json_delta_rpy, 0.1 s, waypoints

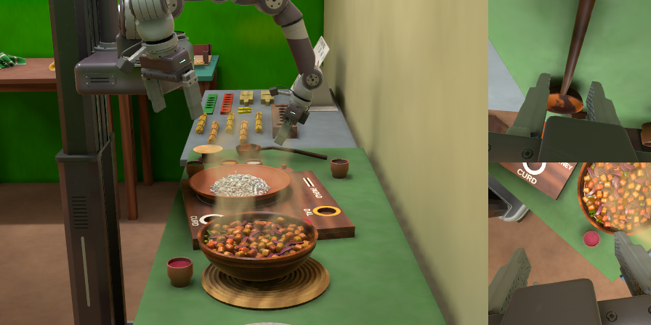R 169 -480 355, 16 22 -96, 79 -61 -1, 94. L 393 314 65, -43 8 -90, -19 -98 0, 42. Base. Camera 349 -1890 685, -3 95 -30, 100 3 -2

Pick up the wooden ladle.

{"right": {"position": {"x": -0.2, "y": 0.2, "z": 0.1}}, "left": {"position": {"x": 14.7, "y": -4.1, "z": -18.8}, "rotation": {"roll": -0.2, "pitch": -0.8, "yaw": 0.6}}, "base": {"forward": -0.4, "left": -0.1, "turn_left": 0.0}}
